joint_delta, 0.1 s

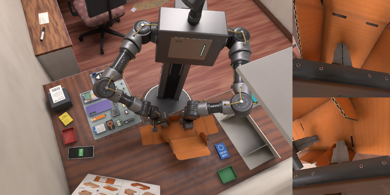R joints 82 31 -118 111 -30 -12 -31, 438 -76 23, 5 52 -85, 20 -84 -50, 0. L joints 84 4 -113 99 -68 -10 109, 431 43 12, 1 0 -100, 97 25 1, 0. Torso joints 790. Base. Camera 936 -208 1352, -46 0 -89, -7 100 3

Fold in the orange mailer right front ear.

R517518485474502542477500 L489498494487508498490505 B500500500
